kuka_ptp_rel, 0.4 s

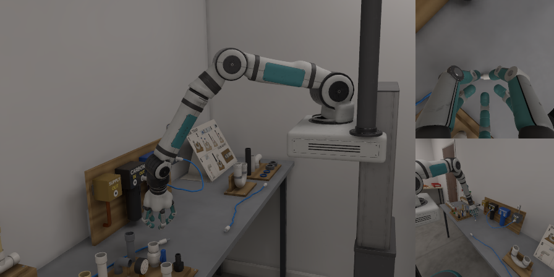R joints -29 67 80 141 -35 70, 632 220 96, 23 -29 -93, -96 10 -26, 36, tips 0 -26 147, 25 -8 147, 16 21 147, -15 21 146, -25 -8 146. Torso joints 937. Base. Camera -102 1436 711, 39 -90 -22, -92 -39 -4

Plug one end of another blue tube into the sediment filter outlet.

PTP_REL {A1 -0.08, A2 -2.01, A3 5.69, A4 -12.83, A5 7.33, A6 -15.67}
GRIP(36.4)
